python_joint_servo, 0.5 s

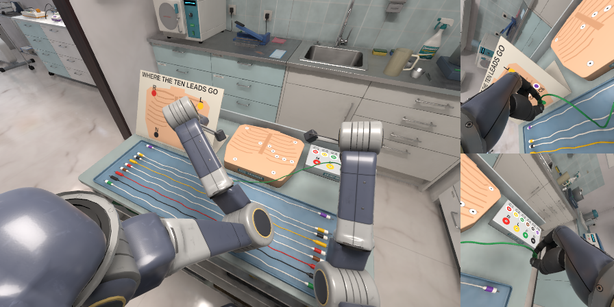R joints -23 48 4 82 -30 -95 10, 602 -109 167, 2 -23 -97, 99 -12 5, 0, tips 15 36 124, 16 58 125, 6 44 65, -10 41 58, -22 41 53. L joints -27 55 62 105 -36 -82 -55, 520 378 162, 1 32 -95, -99 -11 -5, 0, tips 15 -37 124, 16 -58 125, 7 -45 63, -10 -43 56, -22 -42 51. Torso joints 614. Base. Camera 107 37 618, 63 31 -71, 45 -90 0
right.servo_j([-0.399, 0.836, 0.069, 1.437, -0.517, -1.661, 0.176])
right.gripper.move(0.000)
right.move_thumb(0.015, 0.036, 0.124)
right.move_index(0.016, 0.058, 0.125)
right.move_middle(0.006, 0.044, 0.065)
right.move_ring(-0.010, 0.041, 0.058)
right.move_little(-0.022, 0.041, 0.053)
left.servo_j([-0.466, 0.962, 1.089, 1.824, -0.629, -1.438, -0.951])
left.gripper.move(0.000)
left.move_thumb(0.015, -0.037, 0.124)
left.move_index(0.016, -0.058, 0.125)
left.move_middle(0.007, -0.045, 0.063)
left.move_ring(-0.010, -0.043, 0.056)
left.move_little(-0.022, -0.042, 0.051)
torso.move(0.614)
base.move(0.000, 0.000, 0.000)

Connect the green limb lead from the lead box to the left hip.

right.servo_j([-0.296, 0.963, 0.233, 1.268, -0.302, -1.502, 0.194])
right.move_thumb(0.016, 0.050, 0.120)
right.move_index(0.018, 0.046, 0.121)
right.move_middle(0.007, 0.045, 0.063)
right.move_ring(-0.010, 0.043, 0.056)
right.move_little(-0.022, 0.042, 0.051)
left.servo_j([-0.664, 1.083, 1.095, 1.795, -0.721, -1.507, -0.655])
left.move_thumb(0.016, -0.042, 0.123)
left.move_index(0.016, -0.053, 0.124)
left.move_middle(0.007, -0.045, 0.064)
left.move_ring(-0.011, -0.043, 0.056)
